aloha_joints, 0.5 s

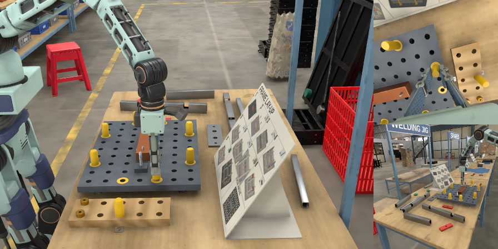R joints 12 57 -27 80 30 50 -48, 542 -282 910, 0 0 -100, 0 -100 0, 23. Torso joints 451. Base. Camera 634 -1331 1523, 0 91 -42, 100 -1 -2
[0.209, 0.999, -0.471, 1.405, 0.526, 0.866, -0.838, 0.17, 0.451, 0.000, 0.000, 0.000]

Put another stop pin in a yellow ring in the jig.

[0.214, 1.012, -0.464, 1.400, 0.529, 0.854, -0.839, 0.09, 0.451, 0.000, 0.000, 0.000]
